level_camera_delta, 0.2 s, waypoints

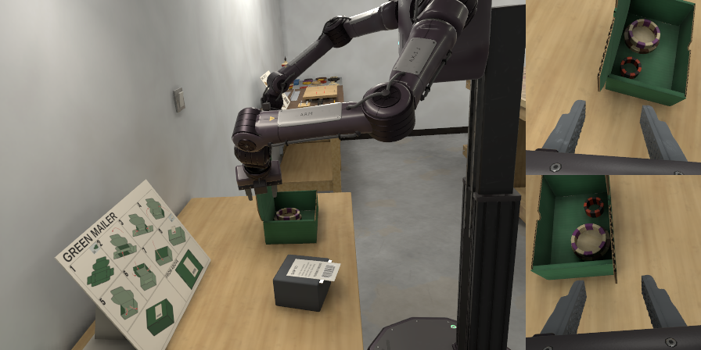R -13 441 1493, -9 77 -63, -99 0 14, 55. L -48 432 1085, 0 78 63, 100 -3 4, 54. Base. Camera 639, -4 33 94, 99 11 0

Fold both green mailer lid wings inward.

R500500500500500500500 L482507519502516503500 B500500500
